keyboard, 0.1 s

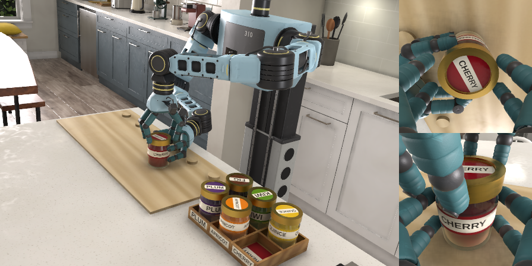R -69 524 1109, -55 16 -82, -83 0 55, 58, tips 19 -36 131, 19 39 131, -19 38 131, -19 -35 131. L -74 474 1103, 0 100 0, -91 0 -42, 64, tips 19 40 131, 19 -40 131, -19 -41 131, -19 41 131. Base. Camera 576, 3 38 92, 100 -9 0

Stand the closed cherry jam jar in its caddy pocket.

R> x14 L> s1 x9 thumb 0 -2 0 middle 0 1 0 ring 0 -2 0
